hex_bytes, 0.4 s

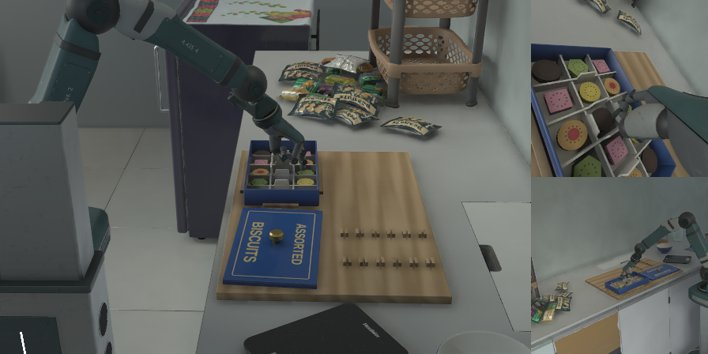R 28 730 1522, -14 99 -6, 90 16 40, 0, tips 33 78 95, 29 110 121, 5 41 64. Base. Camera 783, 0 44 90, 100 1 0

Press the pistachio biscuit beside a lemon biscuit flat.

7D37B680D7FC80480DFFF800800800800800800800800800800800800
